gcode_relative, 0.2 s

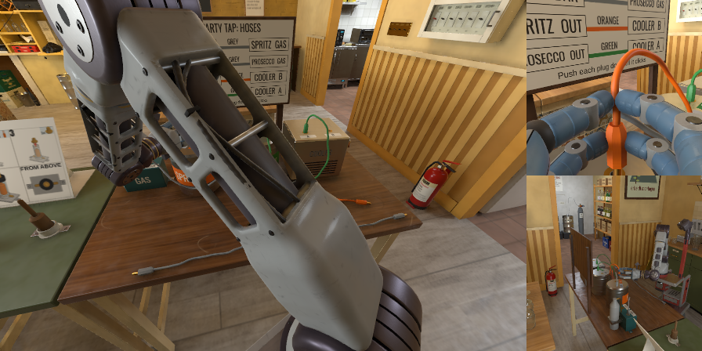R 938 -18 270, 49 -87 -1, -87 -49 -1, 0, tips 18 -7 148, 18 9 147, -18 14 146, -18 -11 146. Base. Head -35 38. Camera 299 141 547, 65 -45 -62, -57 -82 0

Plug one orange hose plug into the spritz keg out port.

G91 G1 X9.5 Y-16.4 Z-4.4 A-0.6 B-0.3 C-1.5 S0.0
